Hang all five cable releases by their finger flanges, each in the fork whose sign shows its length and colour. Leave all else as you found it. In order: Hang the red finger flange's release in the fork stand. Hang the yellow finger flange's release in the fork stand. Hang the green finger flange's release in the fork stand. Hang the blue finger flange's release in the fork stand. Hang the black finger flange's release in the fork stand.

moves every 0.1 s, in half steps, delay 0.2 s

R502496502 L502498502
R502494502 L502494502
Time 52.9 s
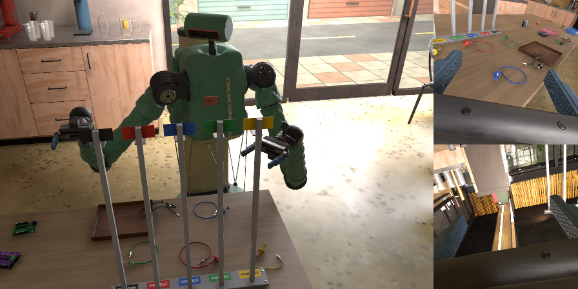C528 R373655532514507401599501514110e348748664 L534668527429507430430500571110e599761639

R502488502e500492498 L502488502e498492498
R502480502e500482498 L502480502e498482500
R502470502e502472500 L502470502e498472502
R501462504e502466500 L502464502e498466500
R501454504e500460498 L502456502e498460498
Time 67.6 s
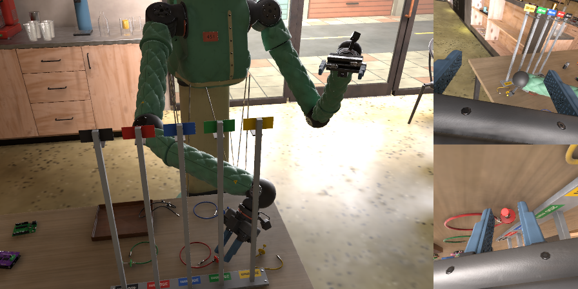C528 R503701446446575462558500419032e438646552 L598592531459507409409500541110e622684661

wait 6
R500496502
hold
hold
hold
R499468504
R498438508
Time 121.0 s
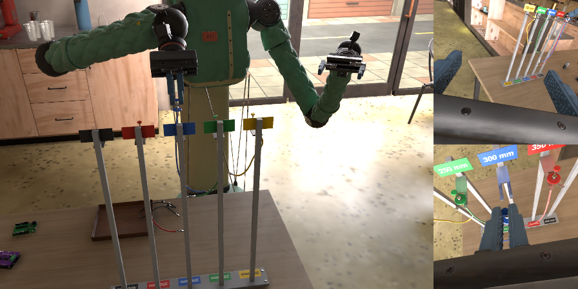C528 R478581448510564424401499486009e368580552 L598592530459508409409500541110e621684661

R509504453504500499500 Le499500496
R509500459
R508498467
R503506478
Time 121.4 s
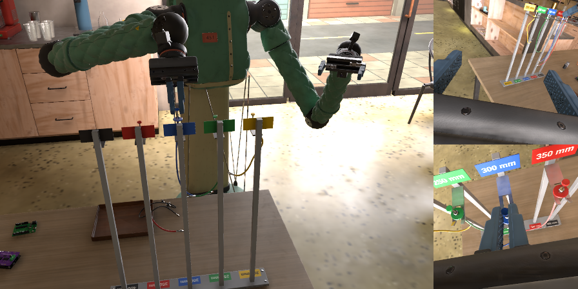C528 R479583438511567427401500486009e372580549 L598592530459508409409500541110e622685660

R504504484
R502506492
R502508498
R502504502
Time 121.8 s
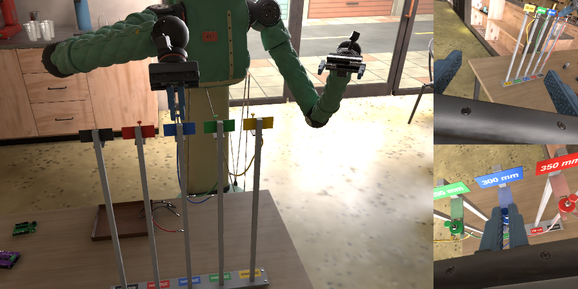C528 R480585433511567427401500486009e375580547 L598592530459508409409500541110e622684661

R503500505500500500535
hold
hold
hold
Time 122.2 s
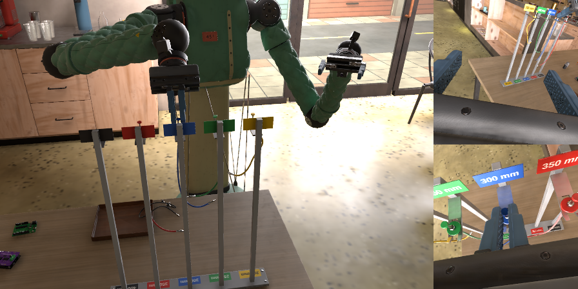C528 R480587433511567427401500486016e376580547 L598592530459508409409500541110e622684661

hold
hold
hold
hold
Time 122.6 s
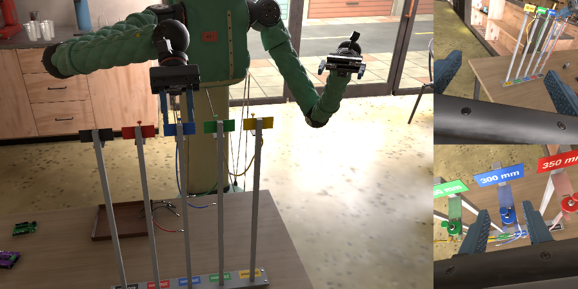C528 R480587433511567427401500486044e376580547 L598592530459508409409500541110e622684661

hold
hold
R499496504
hold
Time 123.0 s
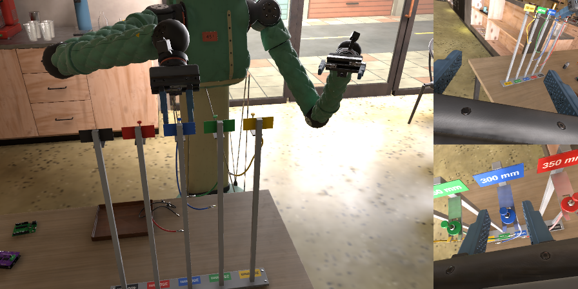C528 R480587433511567427401500486044e376580547 L598592530459508409409500541110e622684661

hold
hold
hold
hold
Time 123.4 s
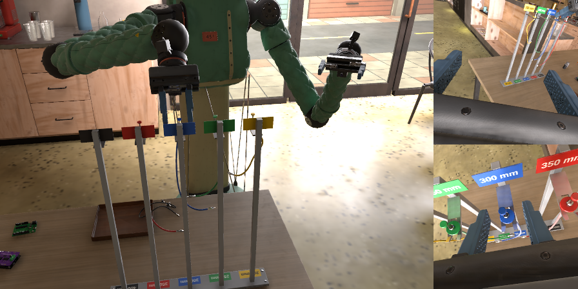C528 R480587433511567427401500486044e375580547 L598592530459508409409500541110e622684661

hold
hold
hold
hold
